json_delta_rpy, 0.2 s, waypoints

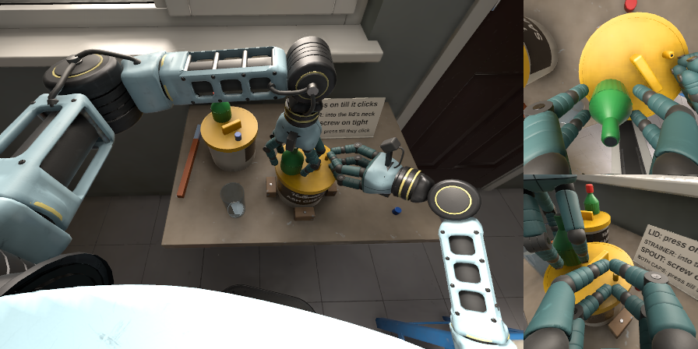R 453 -82 150, 46 81 -37, 87 -50 0, 0, tips 19 -8 130, 19 5 130, -19 8 131, -19 -6 131. L 427 13 155, 0 0 -100, -20 -98 0, 52, tips 19 34 131, 19 -34 131, -19 -34 131, -19 34 131. Base. Camera 119 15 581, 51 11 -85, 21 -98 0

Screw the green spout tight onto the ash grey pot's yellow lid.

{"right": {"position": {"x": 0.1, "y": -1.9, "z": -3.6}, "rotation": {"roll": -0.9, "pitch": 0.5, "yaw": 0.0}, "thumb": {"thumb_x": 0.0, "thumb_y": 1.2, "thumb_z": -0.9}, "index": {"index_x": 0.0, "index_y": -3.0, "index_z": -1.5}, "middle": {"middle_x": 0.0, "middle_y": -4.9, "middle_z": -1.5}, "ring": {"ring_x": 0.0, "ring_y": 5.0, "ring_z": -2.0}}, "left": {"position": {"x": 2.0, "y": 0.4, "z": -2.0}, "grip": 0.38, "thumb": {"thumb_x": 0.0, "thumb_y": -5.0, "thumb_z": 0.0}, "index": {"index_x": 0.0, "index_y": 5.0, "index_z": 0.0}, "middle": {"middle_x": 0.0, "middle_y": 5.0, "middle_z": 0.0}, "ring": {"ring_x": 0.0, "ring_y": -5.0, "ring_z": 0.0}}, "base": {"forward": 0.1, "left": -0.2, "turn_left": 0.0}}
